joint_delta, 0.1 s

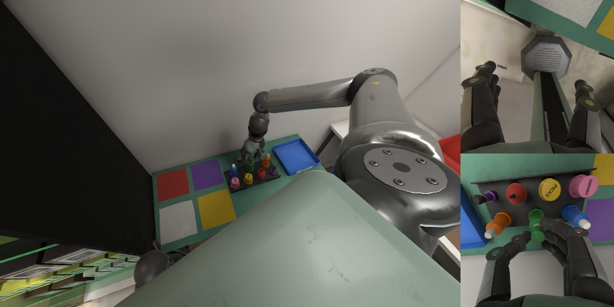R joints 74 67 -101 106 -67 -12 52, 427 -382 132, 0 2 -100, 27 96 2, 19, tips 0 -18 145, 23 14 146, 0 19 147, -23 14 146. L joints -15 31 -54 134 27 -101 123, 211 105 102, 0 0 -100, 0 -100 0, 126, tips 0 76 145, 23 -74 147, 0 -74 147, -23 -74 147. Torso joints 869. Base. Camera 107 -47 806, 48 -32 -82, -55 -83 0

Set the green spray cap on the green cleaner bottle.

R499504500499502500495485t500502500i500500500m500496499r500501500 L500500500500500500501500 B500500500
